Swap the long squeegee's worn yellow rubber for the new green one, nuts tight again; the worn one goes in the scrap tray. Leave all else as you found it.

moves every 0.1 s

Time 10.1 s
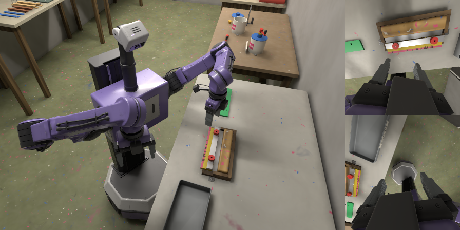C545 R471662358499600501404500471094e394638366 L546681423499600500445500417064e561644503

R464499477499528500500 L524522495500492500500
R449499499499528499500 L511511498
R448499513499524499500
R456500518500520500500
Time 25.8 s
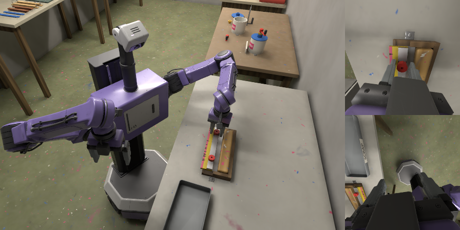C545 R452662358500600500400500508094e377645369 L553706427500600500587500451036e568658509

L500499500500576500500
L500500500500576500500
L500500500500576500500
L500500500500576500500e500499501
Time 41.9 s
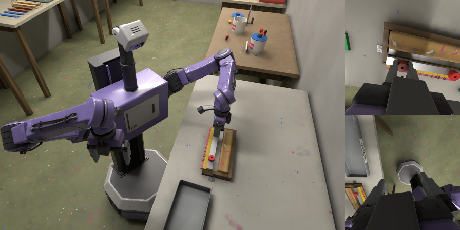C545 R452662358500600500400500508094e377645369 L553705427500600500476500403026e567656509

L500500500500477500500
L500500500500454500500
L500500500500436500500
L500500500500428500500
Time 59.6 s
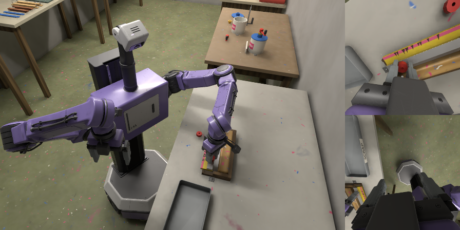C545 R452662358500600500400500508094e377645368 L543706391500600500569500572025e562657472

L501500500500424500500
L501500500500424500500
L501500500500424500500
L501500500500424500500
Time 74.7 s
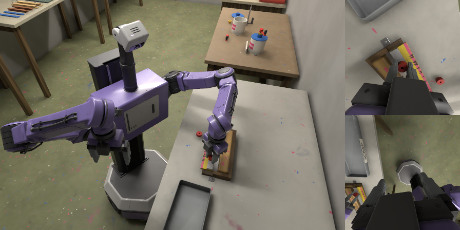C545 R452662358500600500400500508094e377645369 L543705390500600500435500576025e563660471

L500500500500424500500
L500500500500424500500e503510497
L500500500500437500500
L500500500500459500500
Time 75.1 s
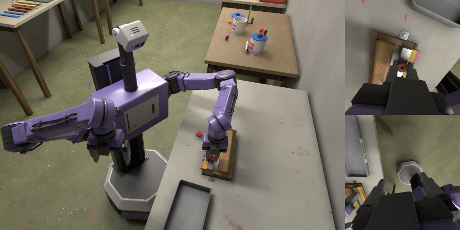C545 R452662358500600500400500508094e377645369 L543705390500600500400500509025e564662471

hold
hold
hold
hold
L500500500500500500510
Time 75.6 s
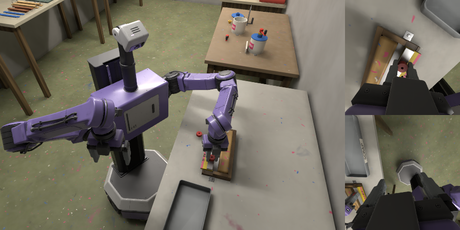C545 R452662358500600500400500508094e377645369 L543705390500600500400500499025e564663471

hold
hold
hold
L500500500500504500500
L500500500500523500500
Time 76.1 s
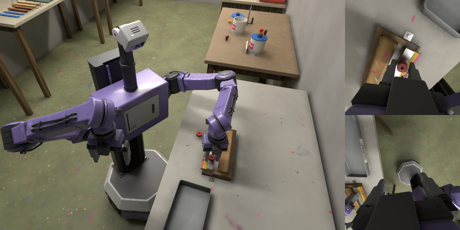C545 R452662358500600500400500508094e377645369 L543705390500600500400500499035e564663471

L500500500500546500500
L500499500500564500500
L500500500500572500500
L500499500500575500500
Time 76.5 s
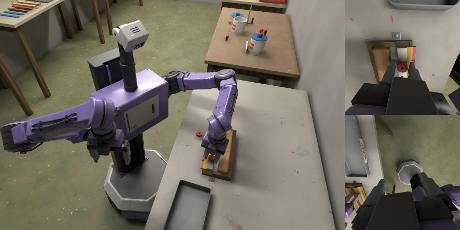C545 R452662358500600500400500508094e377645369 L543705390500600500416500554035e564661471

L500500500500576500500
L500500500500576500500
L500500500500576500500
L500500500500576500500
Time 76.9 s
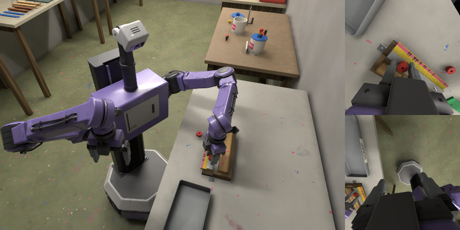C545 R452662358500600500400500508094e377645369 L543705390500600500484500599035e563659471

L500500501500576500500
L500500500500576500500
L500499500500575500500
L500500500500575500500
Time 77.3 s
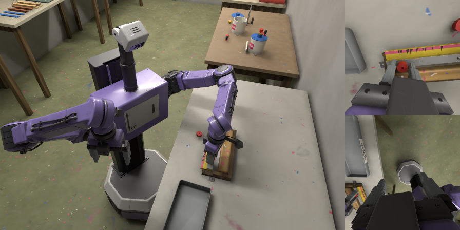C545 R452662358500600500400500508094e377645369 L543705390500600501562499578035e562656472

L500499500500575500500
L500500500500576500500
L500500500500576501500
L500500501500576501500
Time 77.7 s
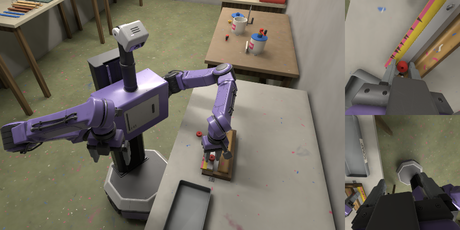C545 R452662358500600500400500508094e377645369 L543705390500600501600500506035e561655472

L500500500500576501500
L500500500500576500500
L500500500500576500500
L500500500500576500500
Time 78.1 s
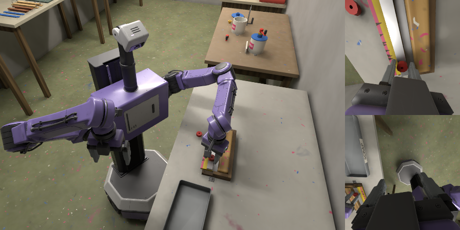C545 R452662358500600500400500508094e377645369 L543705390500600501571500430035e560653472

L500500501500576500500
L500500500500575501500
L500499500500572501500
L500499500500552500500
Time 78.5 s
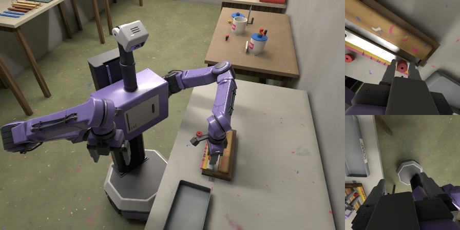C545 R452662358500600500400500508094e377645369 L543705390500600500496500400035e560652472

L500500500500530500500
hold
hold
hold
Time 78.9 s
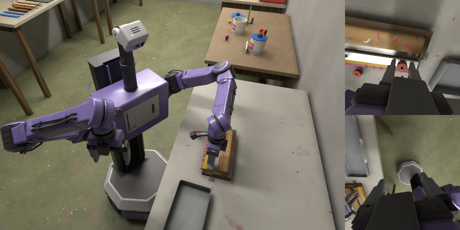C545 R452662358500600500400500508094e377645369 L543705390500600500470500405035e560652472

hold
L500499500500500500464
hold
hold
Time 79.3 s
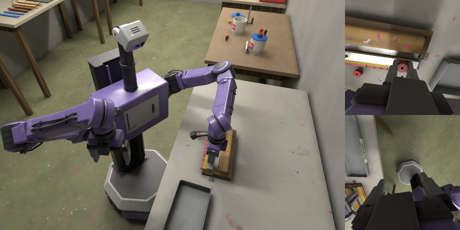C545 R452662358500600500400500508094e377645369 L543705390500600500470500405026e560652472

hold
L500500500500487500500
L500500500500465500500
L500500500500444500500e503505499
L500500500500431500500
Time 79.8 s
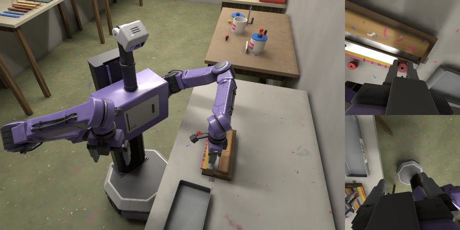C545 R452662358500600500400500508094e377645369 L543705391500600500498500400026e560652472

L500500500500426500500
L500500500500424500500
L500500500500424500500
L500500499500424500500
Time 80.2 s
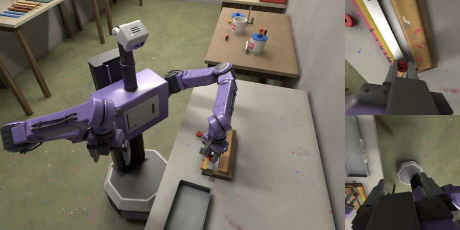C545 R452662358500600500400500508094e377645369 L543705391500600500572500431026e561654472

L500500499500424500500
L500500499500424500500
L500500499500424500500
L500500499500425500500
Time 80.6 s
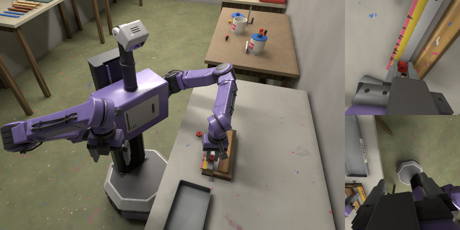C545 R452662358500600500400500508094e377645369 L543705391500600500600500508026e561655472

L500500499500425500500
L500500499500424500500
L501500500500424500500
L501500500500424500500e503508498
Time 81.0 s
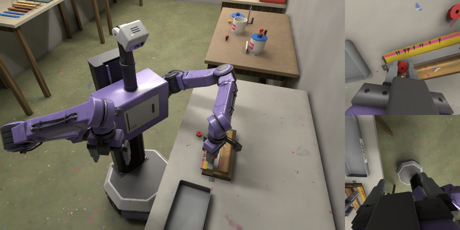C545 R452662358500600500400500508094e377645369 L543705391500600500561500579026e562656472

L501500500500424500500
L501500500500424500500
L501500500500424500500
L500500500500424500500
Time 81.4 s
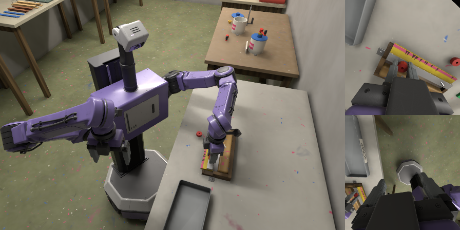C545 R452662358500600500400500508094e377645369 L543705390500600500482500598026e563659472

L500500500500424500500
L500499500500424500500
L500498500500425500500
L500498500500424500500
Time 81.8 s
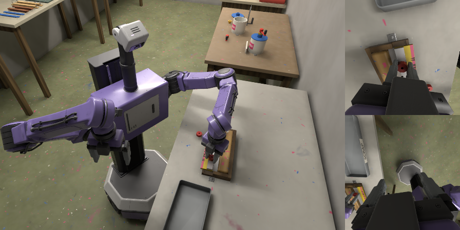C545 R452662358500600500400500508094e377645369 L543705390500600500415500553026e564661471

L500497500500437500500
L500496500500459501500
L500495500
hold
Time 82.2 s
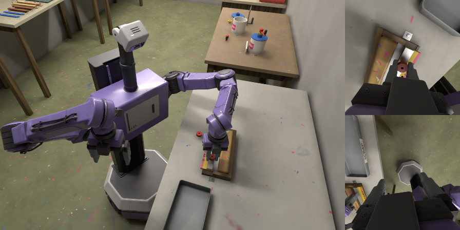C545 R452662358500600500400500508094e377645369 L543704390500600500400500500026e564662471

hold
hold
hold
L495491502500512500500
L489484504500525500500
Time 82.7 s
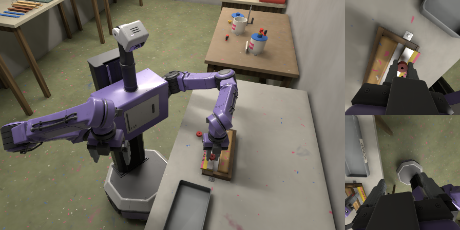C545 R452662358500600500400500508094e377645369 L543703390500600500400500501026e564661471

L476483507500541499500
L466490510500551499500
L459498512500557500500
L459505512501559500500
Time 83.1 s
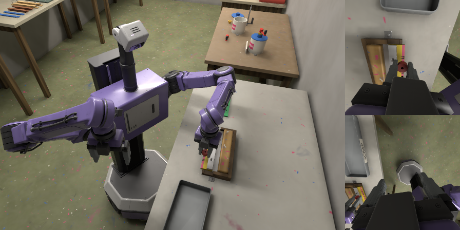C545 R452662358500600500400500508094e377645369 L534699393501600500413501549026e562657471

L465517510501560501500
L474528508500560500500
L485536505500557501500
L494537502500552500500
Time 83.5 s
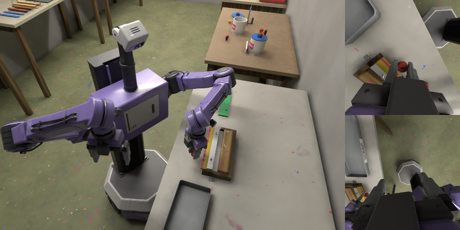C545 R451662358500600500400500508094e377645369 L524706395500600500461500592026e562659470

L498531501500538500500
L500523500500523500500
hold
L500506500500504500500
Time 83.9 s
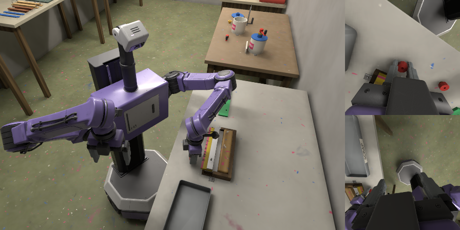C545 R452662358500600500400500508094e377645369 L524715396500600500494500600026e563662469

hold
hold
hold
L500500500500500500510
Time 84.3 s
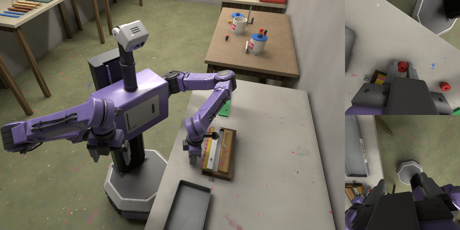C545 R452662358500600500400500508094e377645369 L524715396500600500496500600026e563662469

hold
hold
hold
L500494500500503500500
L500482500500509500500
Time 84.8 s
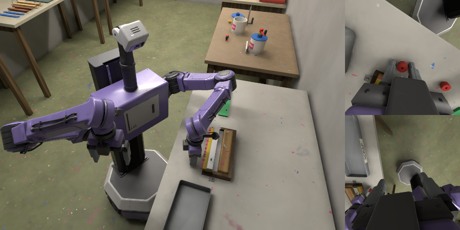C545 R452662358500600500400500508094e377645369 L524715396500600500497500600036e563662469

L501470500500522500500
L501462501500538500500
L507463504500552500500
L517468509500560500500
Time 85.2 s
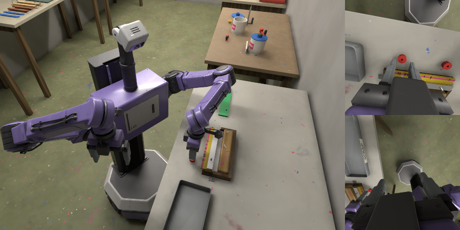C545 R451662358500600500400500508094e377645369 L525703396500600500537500593036e561656471

L527478514500563500500
L534487518500564500500
L537495519500564500500
L538499520500564500500
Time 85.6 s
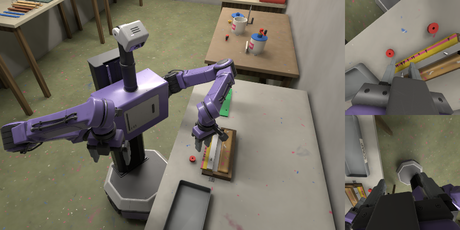C545 R452662358500600500400500508094e377645369 L535699402500600500588500547036e563653479

L538502519500563500500
L538506519500563500500
L531513516501553500500
L521521511501536500500
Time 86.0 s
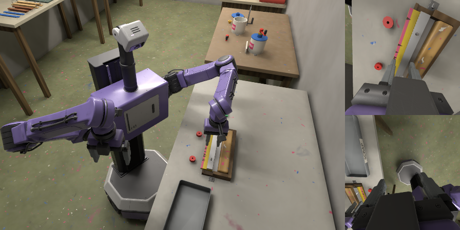C545 R452662358500600500400500508094e377645369 L546701408500600500599500483036e566654488

L510524505
L504523502
L501517501
L500510501
